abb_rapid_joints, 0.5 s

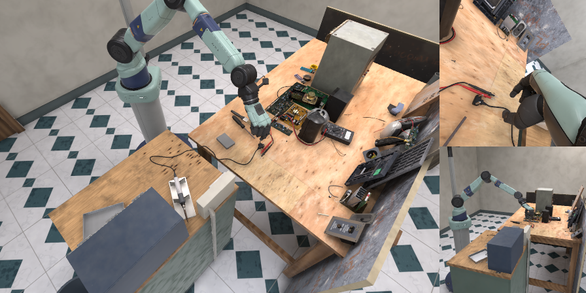R joints 103 -52 145 71 10 26 14, 464 575 105, 14 -10 -99, 79 61 6, 17, tips 15 25 124, 16 69 125, 6 44 74, -10 40 66, -21 39 60. Camera 1048 401 827, -59 2 -81, 4 100 0
MoveAbsJ [103.1,-52.3,144.6,71.4,10.1,26.5,14.1], vmax, fine, tool0;
g_MoveTo 16.5;
Set_thumb [15.5,24.9,124.5];
Set_index [15.6,69.3,125.4];
Set_middle [5.8,43.5,74.5];
Set_ring [-9.9,40.3,66.3];
Set_little [-21.3,39.1,59.6];

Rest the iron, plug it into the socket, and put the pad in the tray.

MoveAbsJ [102.2,-59.1,142.9,67.1,23.1,26.7,-2.3], vmax, fine, tool0;
g_MoveTo 3.8;
Set_thumb [15.6,35.1,122.1];
Set_index [15.7,58.7,123.0];
Set_middle [5.8,43.5,72.1];
Set_ring [-9.9,40.3,63.9];
Set_little [-21.4,39.1,58.4];
